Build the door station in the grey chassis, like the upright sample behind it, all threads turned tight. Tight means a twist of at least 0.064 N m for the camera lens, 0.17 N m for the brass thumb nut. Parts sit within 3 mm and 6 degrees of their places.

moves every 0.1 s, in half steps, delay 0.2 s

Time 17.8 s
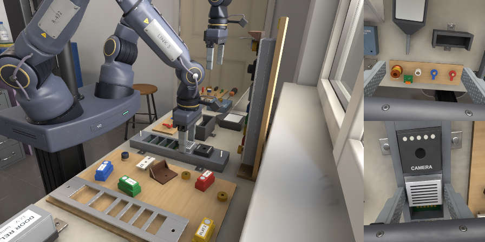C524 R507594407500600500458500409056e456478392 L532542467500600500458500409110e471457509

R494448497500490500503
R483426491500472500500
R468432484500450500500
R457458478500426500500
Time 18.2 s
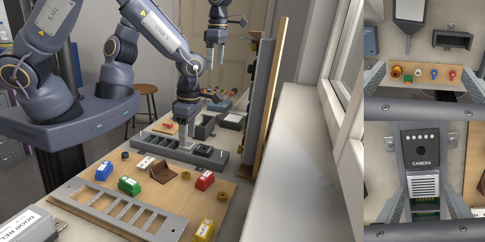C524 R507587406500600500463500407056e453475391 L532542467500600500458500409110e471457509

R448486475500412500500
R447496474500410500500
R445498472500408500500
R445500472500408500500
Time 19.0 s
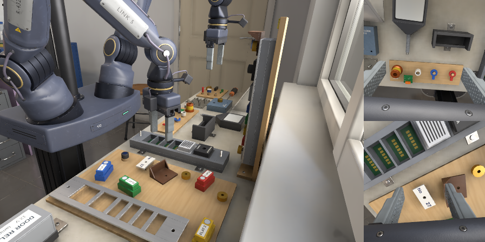C524 R487579395500600500573500431059e434468374 L532542467500600500458500409110e471457509

R447500474500408500500
R447498474500408500500
R447498474500408500500
R447500474500408500500
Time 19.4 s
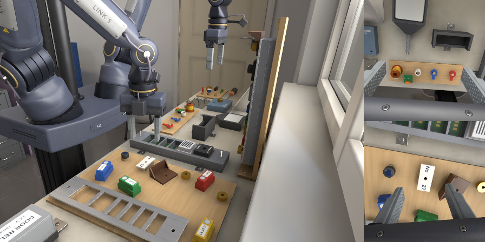C524 R476579389500600500600500492059e425467367 L532542467500600500458500409110e471457509

R445500472500406500500
R447500474499408499500
R447500474499410499500
R447500474500406500500
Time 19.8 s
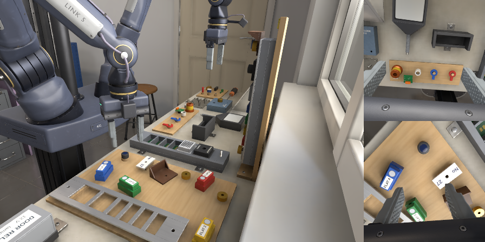C524 R465579384500600500584500555059e415466362 L532542467500600500458500409110e471457509

R448508475499412501500
R452524476499420501500e474510478
R465536484500440500500
R482536493500468500500
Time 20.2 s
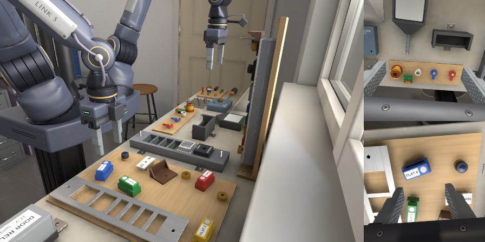C524 R455580378500600500534500594059e404465360 L532542467500600500458500409110e471457509

R493526498
hold
hold
hold
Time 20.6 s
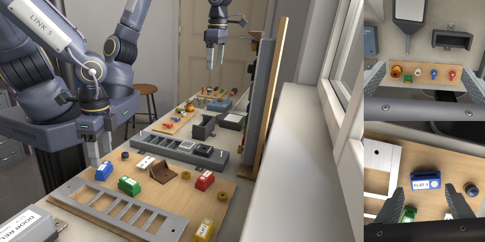C524 R452587376500600500513500599059e405469356 L532542467500600500458500409110e471457509

R500510503
R500520506500502500500
R500528506
R500528503
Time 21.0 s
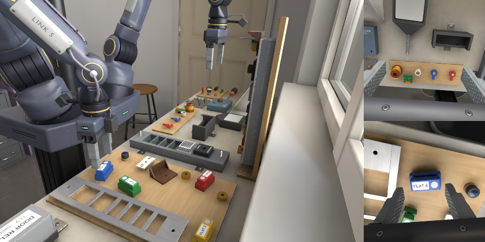C524 R452589376500600500513500599059e406469355 L532542467500600500458500409110e471457509

R499524501
R499516501501502499481
R499510501
R499504501500500500500
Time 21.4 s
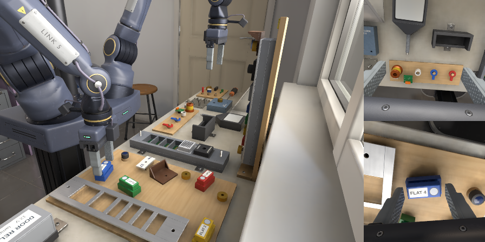C524 R452594377500600500514500599059e411473352 L532542467500600500458500409110e471457509

R500500500
hold
hold
hold
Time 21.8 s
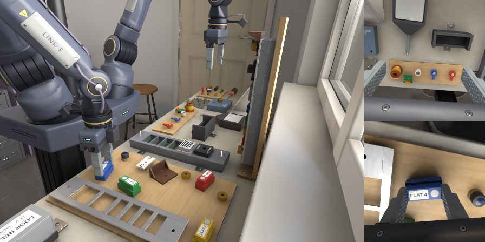C524 R452595377500600500514500599047e412474352 L532542467500600500458500409110e471457509

R499500501500500500490
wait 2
R497482500
R499464501500502500500
R504436504500514500500
R513420510500528500500
R525434520500554500500
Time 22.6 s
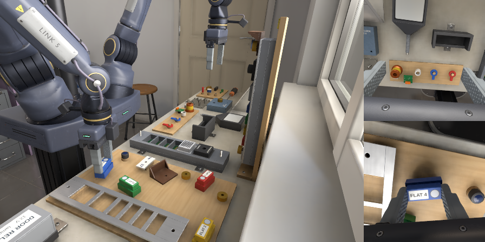C524 R452592377500600500515500599047e409471353 L532542467500600500458500409110e471457509

R535464528500574500500
R540488530500586500500
R540496530500588500500
R540498530500588500500
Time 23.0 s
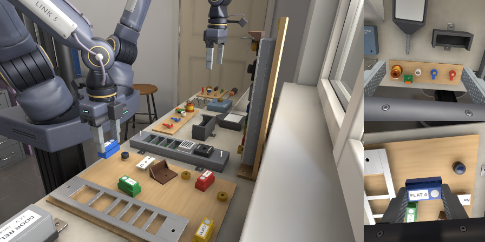C524 R457579380500600500549500587047e405465360 L532542467500600500458500409110e471457509

R539498532501588499500
R539500532501588499500
R539500529500588500500
R540500530500588500500
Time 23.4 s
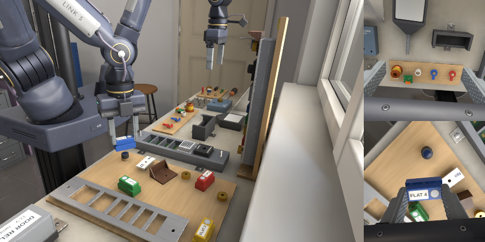C524 R465579387500600500591500542047e414465363 L532542467500600500458500409110e471457509

R539498529500586500500
R540498530500588500500
R540498530500588500500
R540500530500590500500
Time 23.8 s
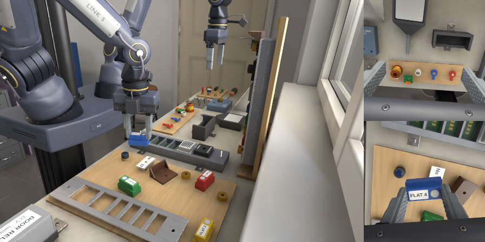C524 R474579393500600500598500480047e424465368 L532542467500600500458500409110e471457509

R539498529500588500500
R539498529500588500500
R539498529499588499500
R539500529499588499500
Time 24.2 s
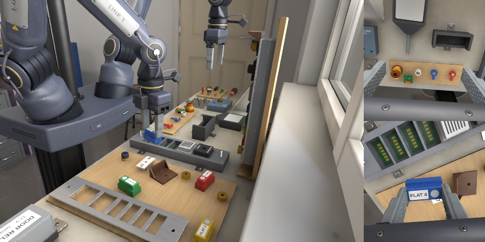C524 R483579399500600500566500425047e432466375 L532542467500600500458500409110e471457509

R538500530501586499500
R540502530501588499500
R539506529500584500500
R531524523500568500500e539518532
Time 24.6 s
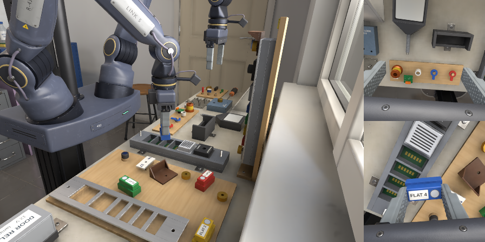C524 R491579406500600500509500400047e439466384 L532542467500600500458500409110e471457509

R518540516500546500500
R508540506501524499500
R501526501
R497512500
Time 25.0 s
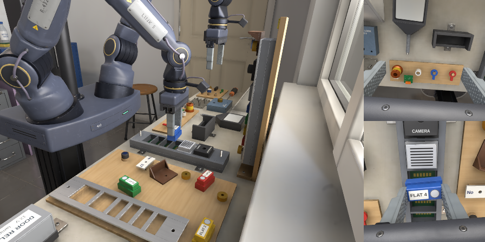C524 R498584411499600500461499408047e446469392 L532542467500600500458500409110e471457509

R496504499
hold
hold
R499498501500502500500
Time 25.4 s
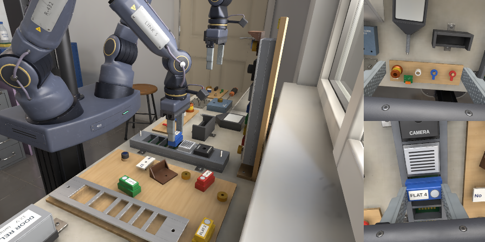C524 R498588411500600500458500409047e449471392 L532542467500600500458500409110e471457509

R499502501
R497506500499502501500
R497508500
R497508500
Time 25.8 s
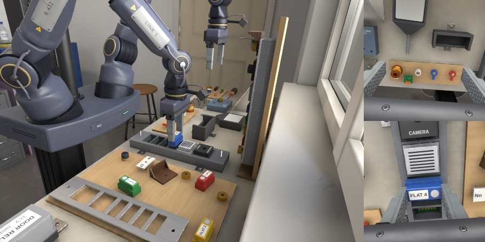C524 R498588411500600500458500409047e449471392 L532542467500600500458500409110e471457509

R499510501
R497510500
R497510500
R497510500
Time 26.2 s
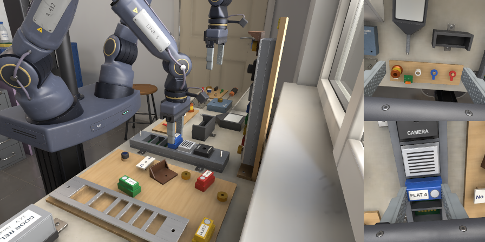C524 R498590411499600500457499410047e450472393 L532542467500600500458500409110e471457509

R497510500
R497510500
R497510500
R497508500
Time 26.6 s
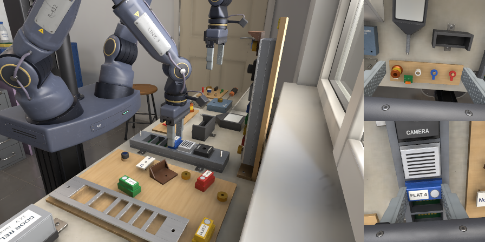C524 R498592411499600499457499410047e452473394 L532542467500600500458500409110e471457509

hold
hold
R497500500500500500510
R497500500500500500509
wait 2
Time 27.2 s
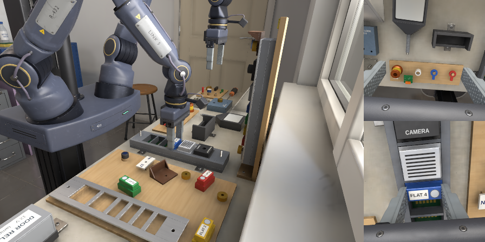C524 R498594411500600499457499410047e452474394 L532542467500600500458500409110e471457509

hold
hold
R500496500
R500480500
R497460497500502500503
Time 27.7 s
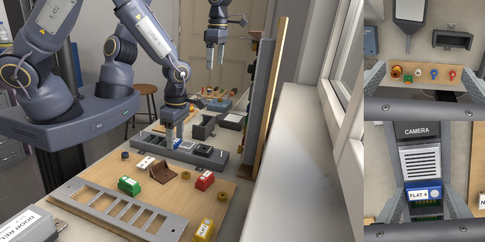C524 R498594411499600499457499410056e453474394 L532542467500600500458500409110e471457509

R489434486500516500500
R479422467500534500500
R466442441500560500500
R453474420500580500500
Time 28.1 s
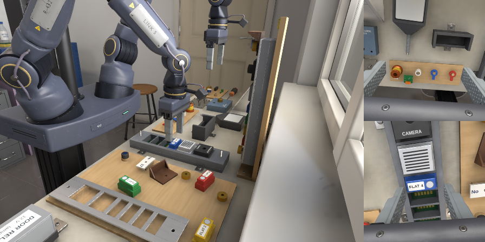C524 R497584409499600499451499413056e448470393 L532542467500600500458500409110e471457509

R448496411500590500500
R448500408500594500500
R448500408500594500500
R447500407500594500500
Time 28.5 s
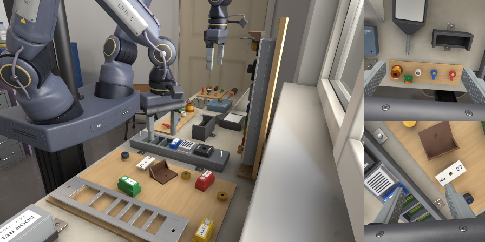C524 R488579393499600500411500454059e436463389 L532542467500600500458500409110e471457509

R445498408500594500500
R448502411500592500500
R453516420499582501500
R462532434499568501500
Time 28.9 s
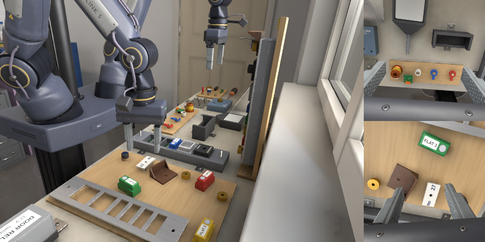C524 R478579373500600501402500521059e430460386 L532542467500600500458500409110e471457509

R475538460499542499500
R490532484
R499518499
R499506501
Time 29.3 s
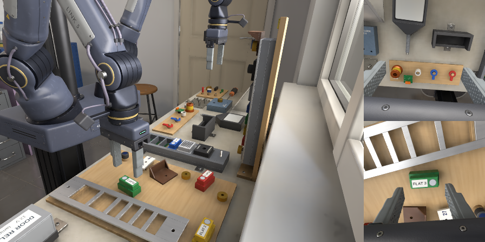C524 R471586362500600500419500558059e431462382 L532542467500600500458500409110e471457509

hold
R499498501500500500500
R499500501
R499508501
R499518504
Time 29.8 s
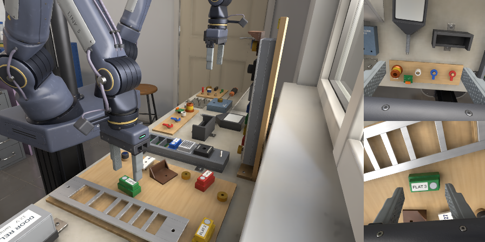C524 R471587362500600500418500558059e433463382 L532542467500600500458500409110e471457509

R499526504
R497530503
R497524500
R497518500500500500481
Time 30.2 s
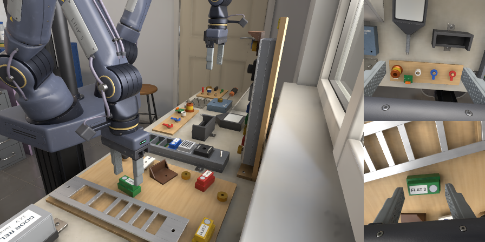C524 R471592362500600500418500558059e435465381 L532542467500600500458500409110e471457509

R499510501
hold
hold
hold
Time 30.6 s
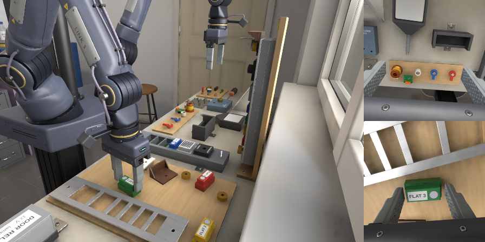C524 R471595362500600500418500558059e438467380 L532542467500600500458500409110e471457509

hold
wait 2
R500482500500500500490
R500462503e473482507
R503434509500492500500e453468515
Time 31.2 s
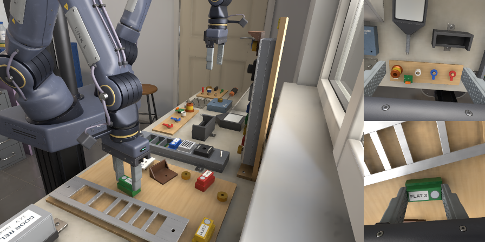C524 R471595362500600500418500558047e438467380 L532542467500600500458500409110e471457509

R505420523500478500500e444462523
R517436550499452501500e461472523
R528464576499428501500
R534490587500416500500
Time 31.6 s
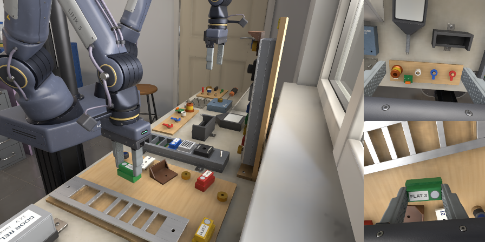C524 R472584364500600500415500552047e430461383 L532542467500600500458500409110e471457509

R534498590500412500500
R534500593500410500500
R534498593500412500500
R534498590503414500500
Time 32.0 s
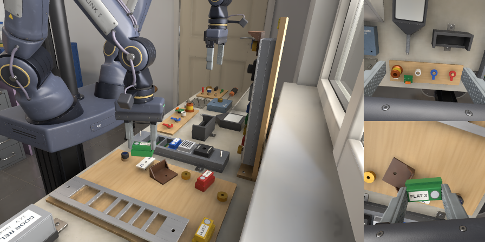C524 R478579381500600499400500498047e429460387 L532542467500600500458500409110e471457509

R534498590503412500500
R532502588500414500500
R531506584500418500500
R523524564501438499500
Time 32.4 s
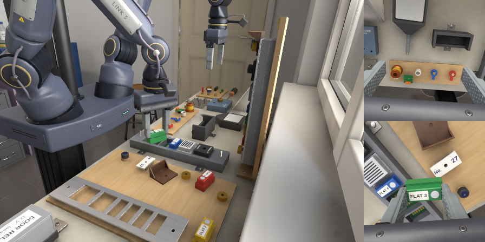C524 R485579400499600500421499438047e435462390 L532542467500600500458500409110e471457509

R515542538501462499500
R505542514501484499500
R501528504
hold
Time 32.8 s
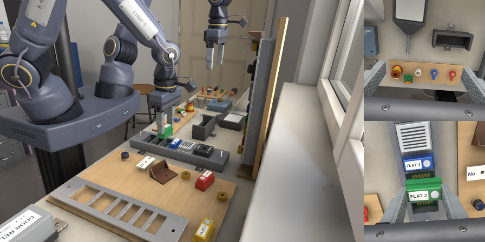C524 R491584413500600500456499410047e443466394 L532542467500600500458500409110e471457509

R497502500
hold
hold
R497502500
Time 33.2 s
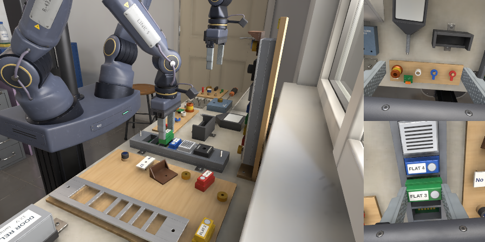C524 R491588414500600500458500409047e446468394 L532542467500600500458500409110e471457509

R497504500
R499506501499502501500
R499508501
R499510501
R497510500
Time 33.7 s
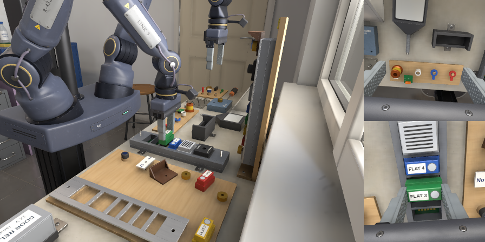C524 R491589414499600500458499409047e447469395 L532542467500600500458500409110e471457509

R497510500
R497512500
R497510500
R497508500
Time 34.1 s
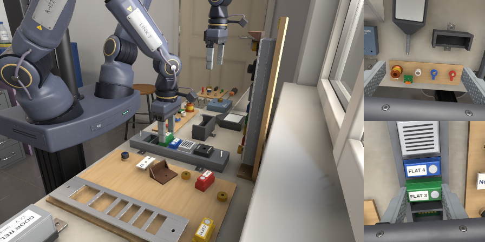C524 R491591414499600499457499410047e448470396 L532542467500600500458500409110e471457509

R497508500
R497510500
hold
R497502500
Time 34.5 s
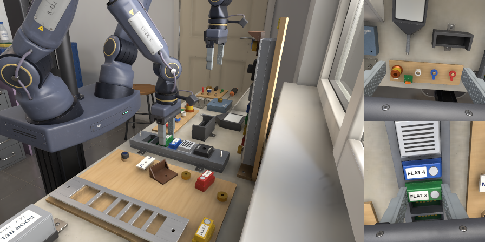C524 R491593414499600499457499410047e449471396 L532542467500600500458500409110e471457509

hold
hold
R497500500500500500510
R497500500500500500509
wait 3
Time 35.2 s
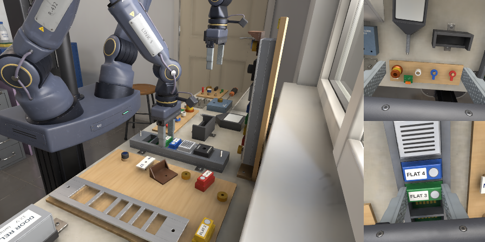C524 R491594414499600499457499410047e450471396 L532542467500600500458500409110e471457509

hold
R499488501
R499470501
R500446492501490499503
R506424475501476499500
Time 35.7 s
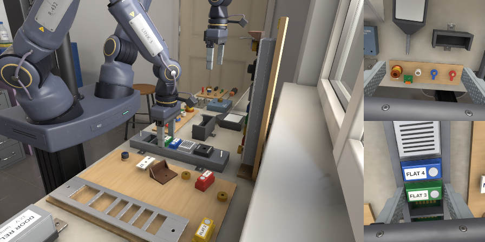C524 R491594414499600499457499410056e450471396 L532542467500600500458500409110e471457509

R512432452500454500500
R518460430500428500500
R520488414500412500500
R521498410500406500500
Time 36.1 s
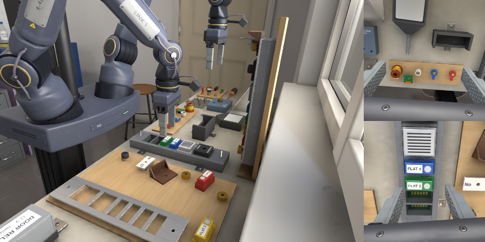C524 R492581410500600500474500404059e441466389 L532542467500600500458500409110e471457509

R522498410499406499500
R522498410499406499500
R523500411499406499500
R523500411500406500500
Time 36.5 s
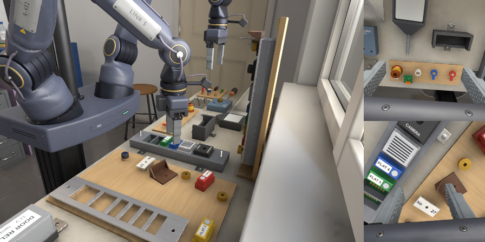C524 R497579391500600500538500407059e439470375 L532542467500600500458500409110e471457509

R523500411500406500500
R523498411500406500500
R523498411499406499500
R522498410499404499500
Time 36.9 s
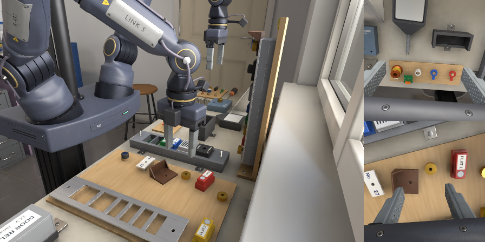C524 R503579373500600500587500451059e438477363 L532542467500600500458500409110e471457509

R521500413499406499500
R522500410500404500500
R521500413500406500500
R522498410500404500500
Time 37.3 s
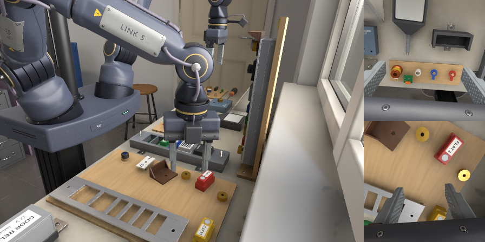C524 R508579354500600500599500517059e437486353 L532542467500600500458500409110e471457509

R520508417499412499500
R518524424499420499500
R515536447499440499500
R506536475500470500500
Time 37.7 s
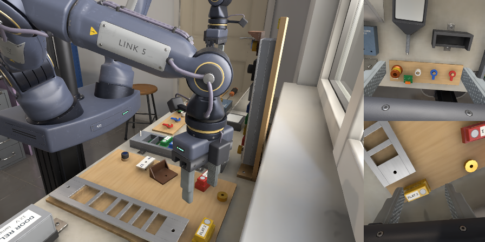C524 R513580336499600500568500573059e439497346 L532542467500600500458500409110e471457509

R501524496e504526493
R499510501499498499500
hold
hold
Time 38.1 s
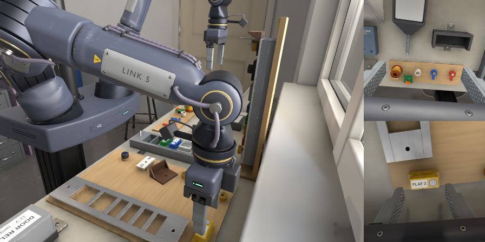C524 R515587328499600501545500589059e442506344 L532542467500600500458500409110e471457509

hold
R499508501
R497518503
R494528503
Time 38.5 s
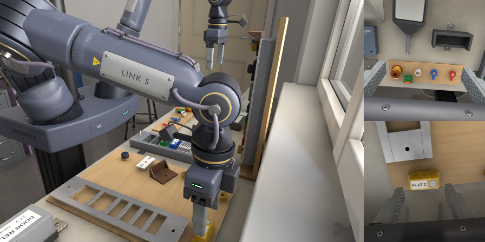C524 R515587329500600500545500589059e441506344 L532542467500600500458500409110e471457509

R496528501
R499524501
R499516501500500500481
R499508501
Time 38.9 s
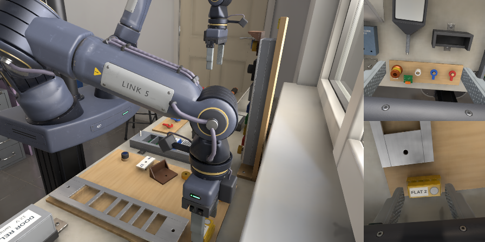C524 R514593329500600500545500589059e442508343 L532542467500600500458500409110e471457509

R499504501
hold
hold
hold
